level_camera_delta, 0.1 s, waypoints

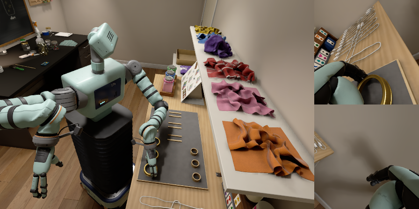R -284 531 290, 0 100 0, -9 0 -100, 81, tips 13 -10 103, 18 89 104, 3 90 105. L 25 821 523, 0 100 0, -36 0 93, 66, tips 13 -1 104, 18 -79 105, 3 -80 105. Base. Camera 852, 4 61 79, 100 -7 0

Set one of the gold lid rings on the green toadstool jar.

R500500500500499500500 L518475525500478500486t501485500i499511500m500503500 B500500500
